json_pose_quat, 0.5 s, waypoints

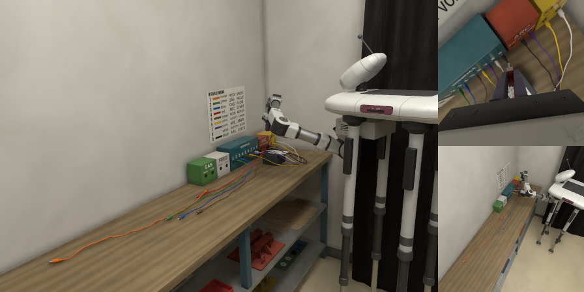R 813 -2 218, 42 -7 -91, -16 -99 0, 13. Base. Camera -655 1452 668, 79 -56 -26, -59 -80 -7
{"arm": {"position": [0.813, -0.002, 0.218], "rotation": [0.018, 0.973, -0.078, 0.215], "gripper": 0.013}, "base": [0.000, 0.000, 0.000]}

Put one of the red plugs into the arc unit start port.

{"arm": {"position": [0.845, -0.056, 0.136], "rotation": [-0.019, 0.972, 0.083, 0.218], "gripper": 0.000}}
